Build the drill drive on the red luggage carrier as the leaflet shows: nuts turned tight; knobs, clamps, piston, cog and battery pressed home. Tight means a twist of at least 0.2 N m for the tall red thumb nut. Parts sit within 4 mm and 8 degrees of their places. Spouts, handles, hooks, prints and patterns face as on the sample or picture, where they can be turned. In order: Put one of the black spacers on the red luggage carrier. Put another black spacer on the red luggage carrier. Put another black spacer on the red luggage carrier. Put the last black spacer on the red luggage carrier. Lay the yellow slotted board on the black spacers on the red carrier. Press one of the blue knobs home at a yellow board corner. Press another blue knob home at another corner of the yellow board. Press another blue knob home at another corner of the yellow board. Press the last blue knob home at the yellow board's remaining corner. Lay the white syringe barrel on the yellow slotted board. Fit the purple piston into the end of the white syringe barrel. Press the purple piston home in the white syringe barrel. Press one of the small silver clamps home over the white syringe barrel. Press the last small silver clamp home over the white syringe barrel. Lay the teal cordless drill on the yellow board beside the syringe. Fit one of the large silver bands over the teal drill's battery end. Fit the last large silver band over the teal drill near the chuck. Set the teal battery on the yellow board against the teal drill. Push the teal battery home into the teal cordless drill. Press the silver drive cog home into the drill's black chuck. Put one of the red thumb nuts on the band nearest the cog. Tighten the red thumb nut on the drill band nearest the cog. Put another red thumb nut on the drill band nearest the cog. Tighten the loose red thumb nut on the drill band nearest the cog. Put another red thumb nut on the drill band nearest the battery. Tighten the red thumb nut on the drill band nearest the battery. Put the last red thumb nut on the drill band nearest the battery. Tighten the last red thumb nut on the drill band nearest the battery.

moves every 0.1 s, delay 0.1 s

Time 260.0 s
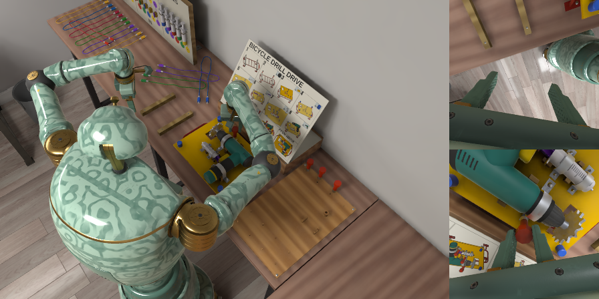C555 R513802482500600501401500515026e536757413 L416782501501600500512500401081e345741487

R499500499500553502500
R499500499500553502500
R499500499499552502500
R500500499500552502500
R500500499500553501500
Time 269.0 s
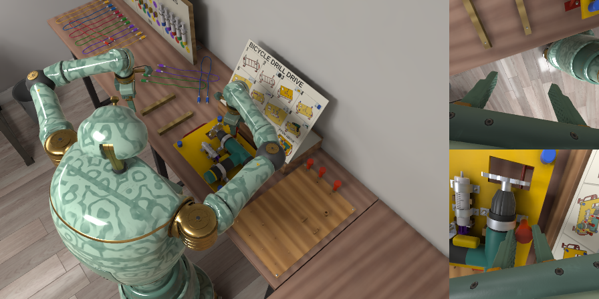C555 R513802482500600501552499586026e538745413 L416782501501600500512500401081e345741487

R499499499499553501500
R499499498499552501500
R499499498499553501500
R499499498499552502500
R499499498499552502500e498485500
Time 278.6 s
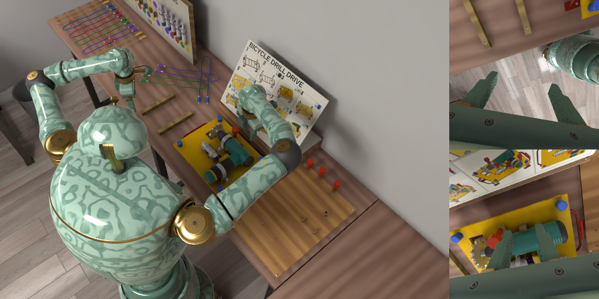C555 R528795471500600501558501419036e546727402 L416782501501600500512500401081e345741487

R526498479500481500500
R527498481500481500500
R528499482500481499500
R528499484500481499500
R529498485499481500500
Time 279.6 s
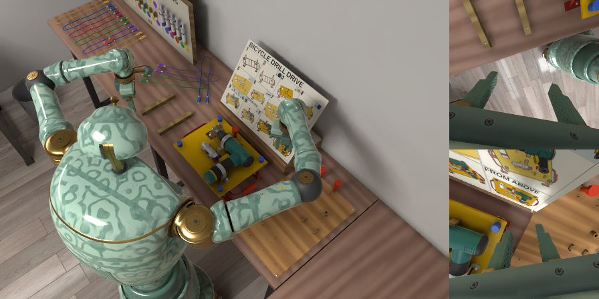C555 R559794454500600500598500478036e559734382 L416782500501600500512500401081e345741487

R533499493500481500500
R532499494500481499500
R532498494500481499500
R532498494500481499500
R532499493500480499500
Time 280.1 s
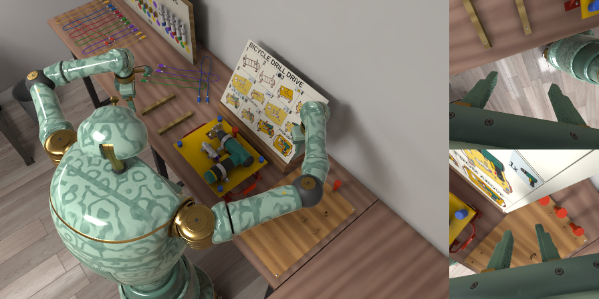C555 R577793451500600500599500514036e560737380 L416782501501600500512500401081e345741487

R532501494500480499500
R532503494500481499500
R530508495500481499500
R527514495500481499500
R521521496500483499500
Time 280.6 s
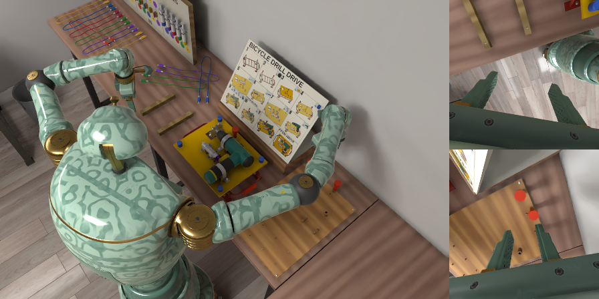C555 R594796447500600500587500549036e559741383 L416782501501600500512500401081e345741487

R514526497500487499500
R507524499500492499500
R502518500
R500509500
hold
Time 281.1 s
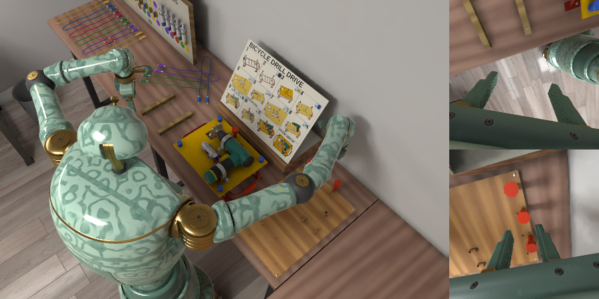C555 R599807446500600499578500562036e557747387 L416782501501600500512500401081e345741487

hold
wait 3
R499499501
hold
hold
hold
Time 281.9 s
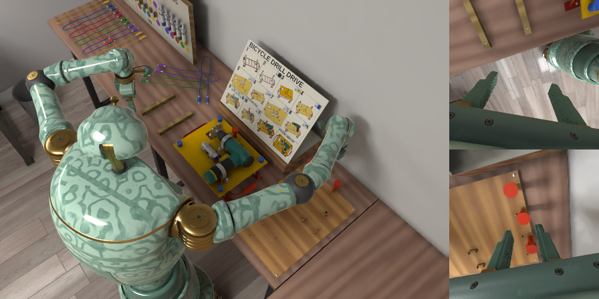C555 R599807447501600499578500562036e557748388 L416782501501600500512500401081e345741487

R500503500500502500500
R499508500500505500500
R499515501501509501500
R499521502501511501500e497506505
R498524501500510500500e497507507
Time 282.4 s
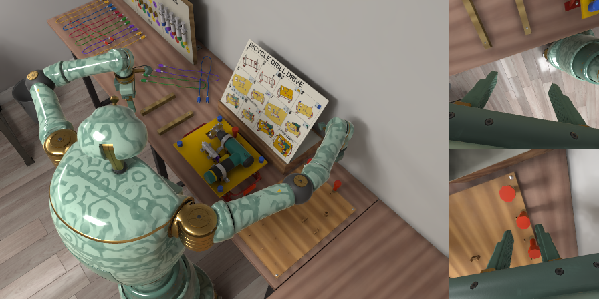C555 R598812447500600500584500554036e556750388 L416782501501600500512500401081e345741487

R499522501500507500500
R499517500
R500510499
R500504499
hold
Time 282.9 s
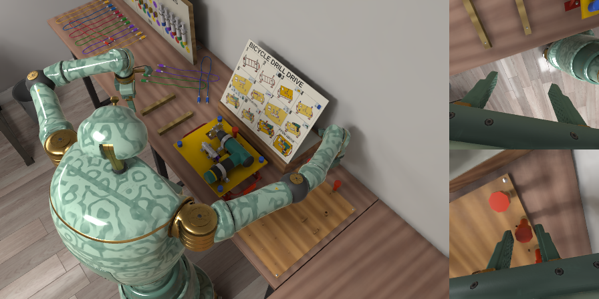C555 R598821447499600500588500547036e554754391 L416782501501600500512500401081e345741487

hold
R500499500500500499480
hold
hold
hold
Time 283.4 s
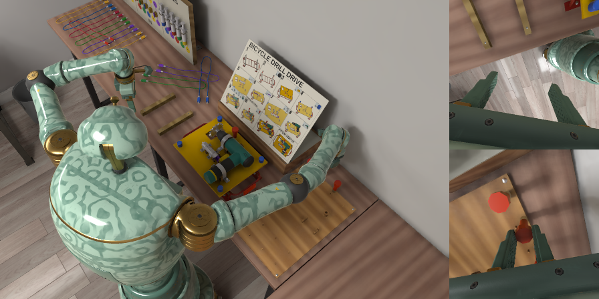C555 R598821448500600500588500547026e554754391 L416782501501600500512500401081e345741487

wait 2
R500494499
R500486499
R499474500500498500500
R499465500500494501500
R499459500500488501500
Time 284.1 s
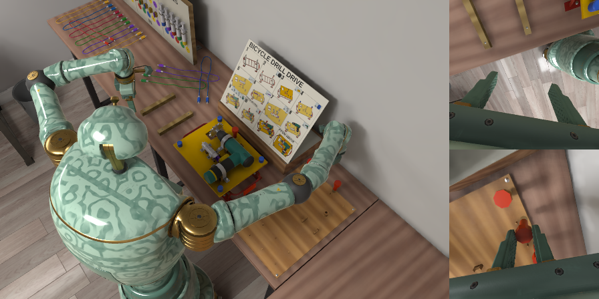C555 R598814448500600500587500549026e556751389 L416782501501600500512500401081e345741487

R498458499500483500500
R495459499500481500500
R489460500500481500500
R480465501499481500500
R471472501500481500500
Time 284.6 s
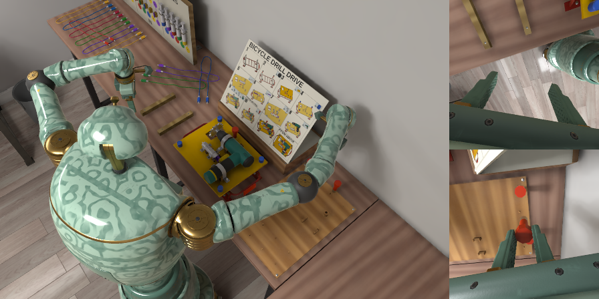C555 R595792448501600500567499574026e558742385 L416782501501600500512500401081e345741487

R464482501500481501500e505490484
R458491502500481501500
R457497502499481501500
R456500502499480501500
R456500503500480501500
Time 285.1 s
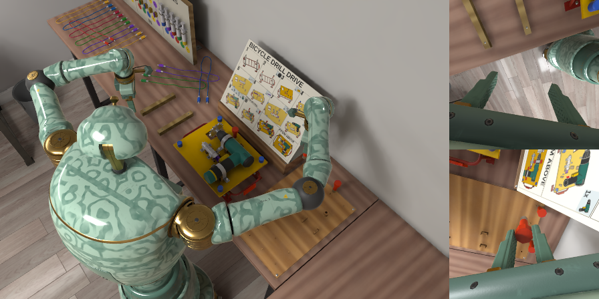C555 R575785449501600500537500593026e560737378 L416782500501600500512500401081e345741487

R456501502500480501500
R457501502500481501500
R457501502500481501500
R456500504500481501500
R457499506500481501500
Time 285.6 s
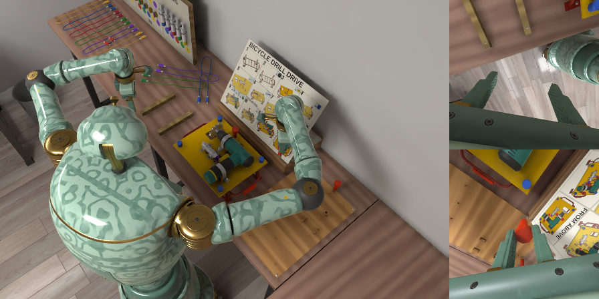C555 R552785450500600500500500600026e561738378 L416782501501600500512500401081e345741487

R458499508499481500500
R458500509500481500500
R459500511500481501500
R460500513500480501500
R461500516500480500500
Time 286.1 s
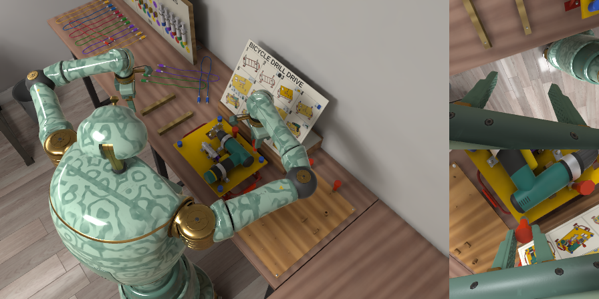C555 R529785456500600500465500594026e557738387 L416782500501600500512500401081e345741487

R460500517500481500500
R461500517500481500500
R462501517501481500500
R463505517501481501500
R465510517500481501500
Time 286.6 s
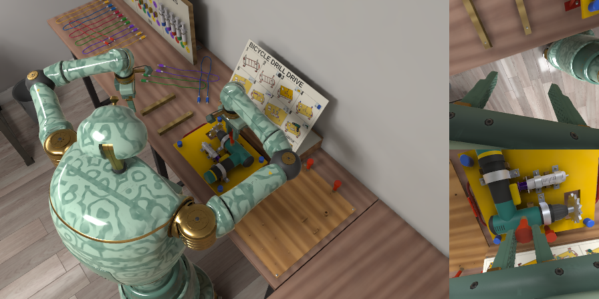C555 R508786465500600500434500575026e548740403 L416782501501600500512500401081e345741487

R472519513500485500500
R481525508501489500500
R490523503
R497515501501498500500
R500508500
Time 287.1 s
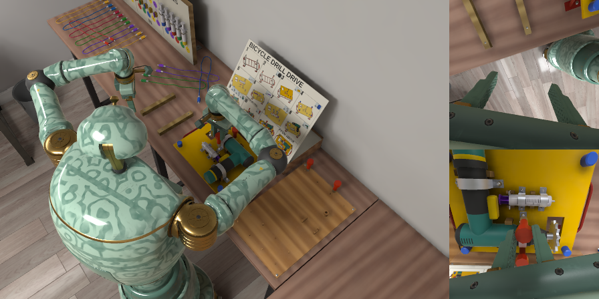C555 R497795470500600500420500560026e540748411 L416782501501600500512500401081e345741487

hold
R500500499
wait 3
R500500499
R501501498500501500500
R501502498
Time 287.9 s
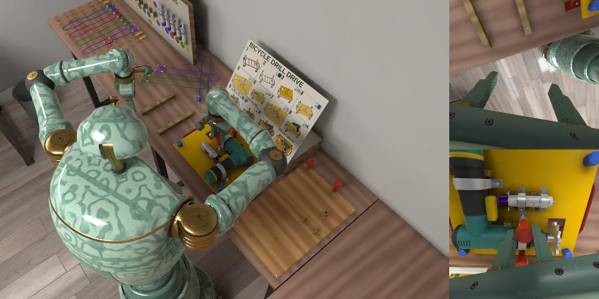C555 R497798470500600500419500559026e540750411 L416782501501600500512500401081e345741487

R501502499
R500503499
R499504499
R499505499
R500506500
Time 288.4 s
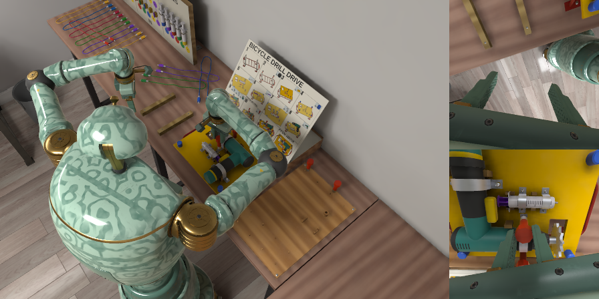C555 R498800470500600500420500560026e540751411 L416782501501600500512500401081e345741487

R500505500
R500505499
R500499499
hold
hold
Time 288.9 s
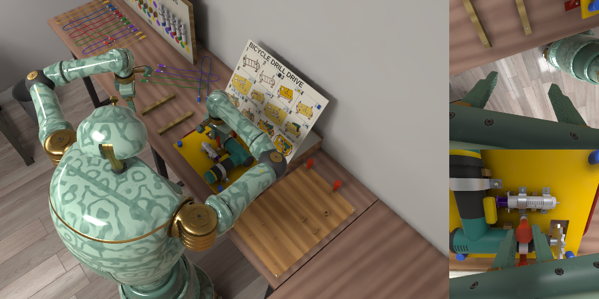C555 R498801470500600500420500560026e540752411 L416782501501600500512500401081e345741487

hold
hold
hold
R499499499500521500500
R499499499500543500500
R499499499500551500500
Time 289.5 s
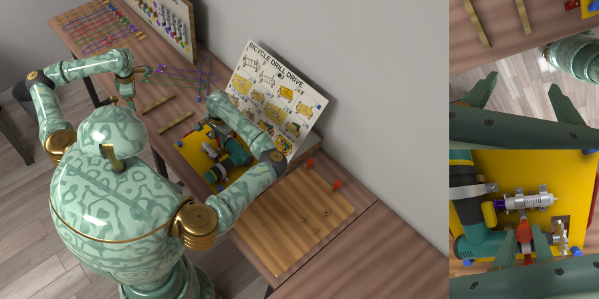C555 R498801470500600501428500569026e540751411 L416782501501600500512500401081e345741487

R499499499500553500500
R499499499500553500500
R499499499500552500500
R499499499500552500500
R499499499500552500500
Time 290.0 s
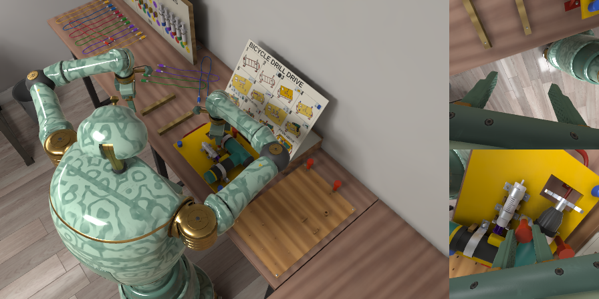C555 R498801470500600501525499597026e541743411 L416782501501600500512500401081e345741487

R499499499500552501500
R499499499500552501500
R499499499499553500500
R499499499499553500500
R499499499500552501500
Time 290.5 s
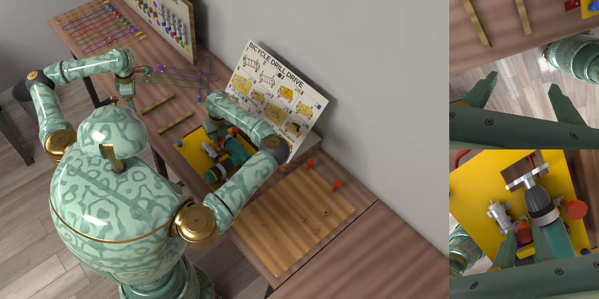C555 R498801470500600500594499533026e540734411 L416782501501600500512500401081e345741487

R499499499500552501500
R499499499500552500500
R499499499500552501500
R500499499500552501500
R499499499500552501500
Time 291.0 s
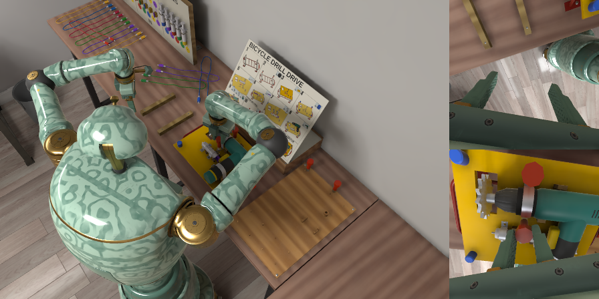C555 R498801470500600501581500441026e537726412 L416782501501600500512500401081e345741487

R499499499500552501500
R499499500500553501500
R500499500500552500500
R500499499500549500500
R500499499500531500500
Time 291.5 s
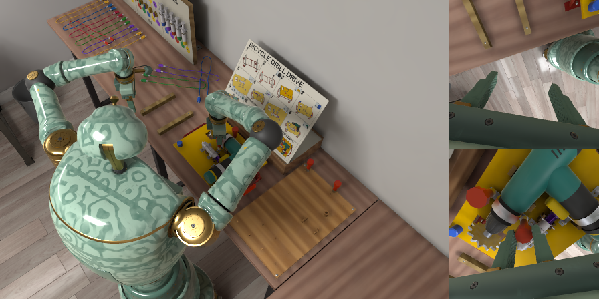C555 R498801470500600500497500400026e532717413 L416782500501600500512500401081e345741487

hold
hold
R500499499500500500500
hold
R500499499500500500510
R500499499500500500509
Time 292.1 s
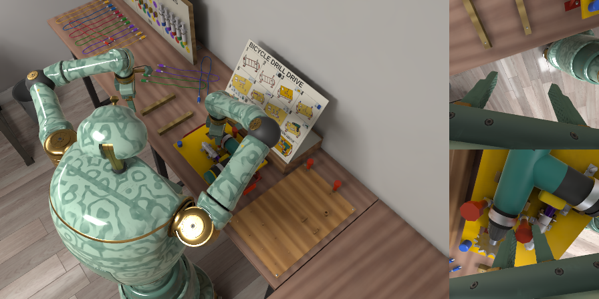C555 R498801470500600500479500402026e531714413 L416782501501600500512500401081e345741487

R500499500500496500500
R499500500500478500500
R499500500500459500500
R500500499500449500500
R501500499500448500500
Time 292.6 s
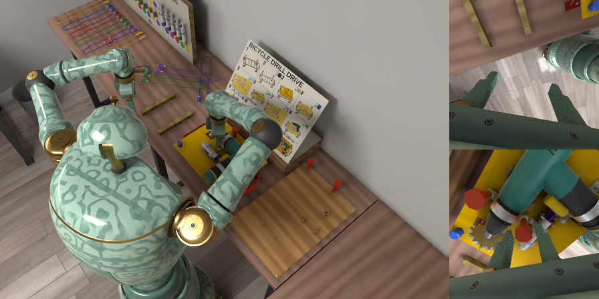C555 R497801470500600500510500401035e533717413 L416782501501600500512500401081e345741487

R500500499500448500500
R500500500501447500500
R500500500501448500500
R500499499500447500500
R500499499500448499500
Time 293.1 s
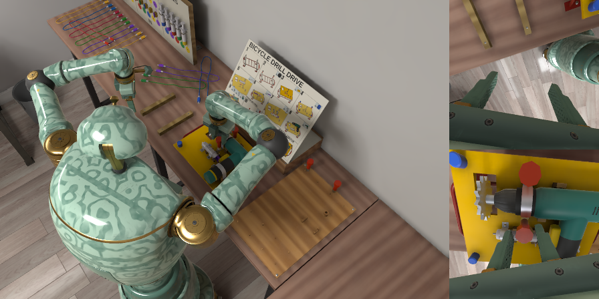C555 R498801470500600501588501453035e538727412 L416782501501600500512500401081e345741487

R500500500500448499500
R500500500500448500500
R500500500500447500500
R500500499500448500500
R499500499500448500500
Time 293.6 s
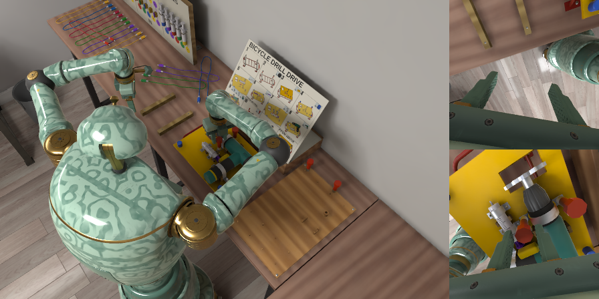C555 R498801470500600500588500548035e540736411 L416782501501600500512500401081e345741487

R499500499500447500500
R500500500501447500500
R500500500501447500500
R500500499500448500500
R499499499500447500500
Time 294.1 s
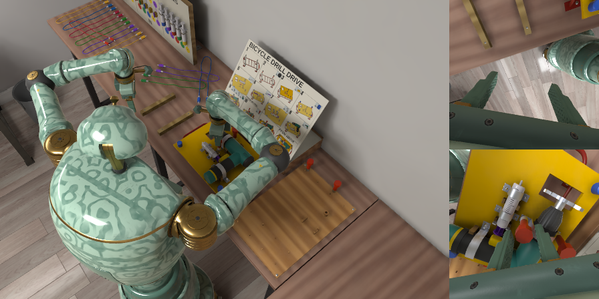C555 R498801470500600501510500600035e541744411 L416782501501600500512500401081e345741487

R499499500500448500500
R500500500501448499500
R500500500501447500500
R500500499500447500500
R500500499500447500500
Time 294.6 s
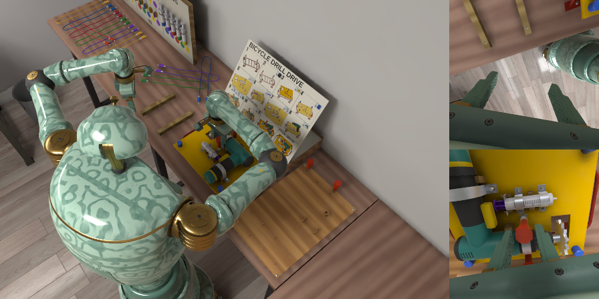C555 R498801470500600500429500571035e540752411 L416782501501600500512500401081e345741487

R500500500500448500500
R499499500500448500500
R499499499501447500500
R500500499501451500500
R500500499500469500500
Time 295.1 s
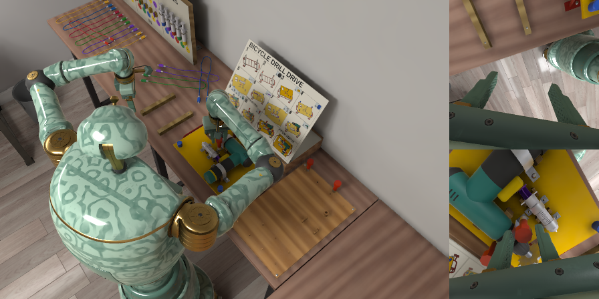C555 R497801470500600500402500480035e538759410 L416782501501600500512500401081e345741487

R500500500
Re498504500
R500500500500500500482
R500500499
hold
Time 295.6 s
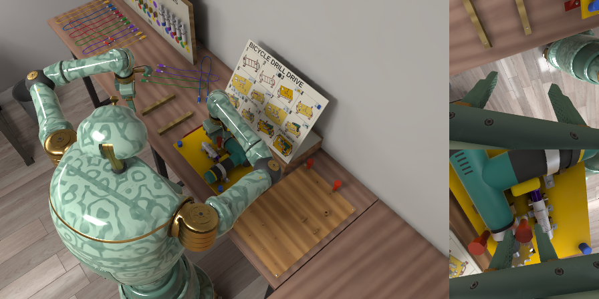C555 R498801470500600500416500446026e537763410 L416782501501600500512500401081e345741487

hold
R500500499500504499500
R500500499500522499500
R500500499500542500500
R500500499500551500500
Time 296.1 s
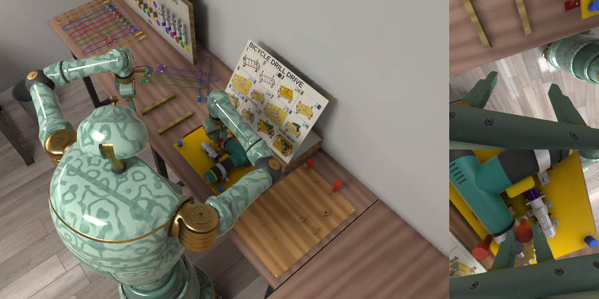C555 R498801470500600500406500465026e537761410 L416782501501600500512500401081e345741487

R500500499500553499500
R500500499499552500500
R500500499499553500500
R499500499499553500500
R499500499499552500500e501488501
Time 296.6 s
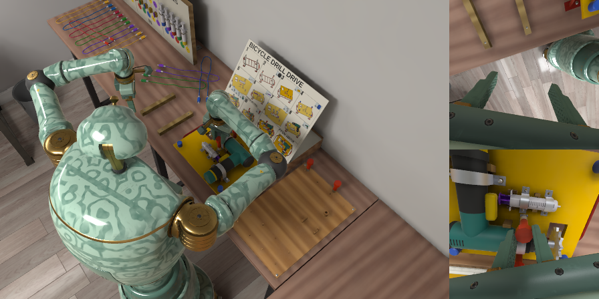C555 R498801470500600501419499559026e540753410 L416782500501600500512500401081e345741487

R499500499499552500500
R499499499499552500500
R499500499499552500500
R499500499499553501500
R499499499499553501500
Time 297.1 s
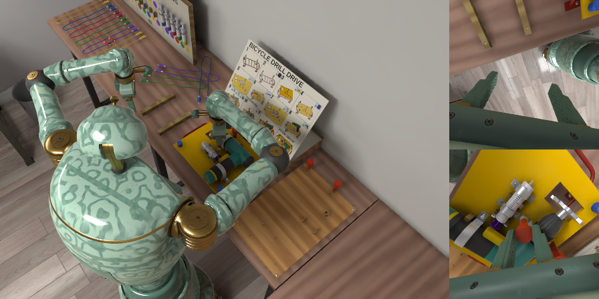C555 R498801470500600501503499600026e541745411 L416782500501600500512500401081e345741487

R499499499499553500500
R499499499499553500500
R499499499499552501500
R499499499499552501500
R499499499499552501500
